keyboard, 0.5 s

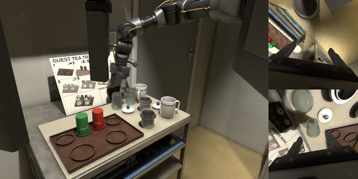R -83 319 839, -15 98 -13, 64 0 -77, 78. L -54 54 138, 0 100 0, -24 0 -97, 110. Base. Camera 442, 1 36 93, 100 -2 0

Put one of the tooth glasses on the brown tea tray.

R> d1 f33 s1 x16
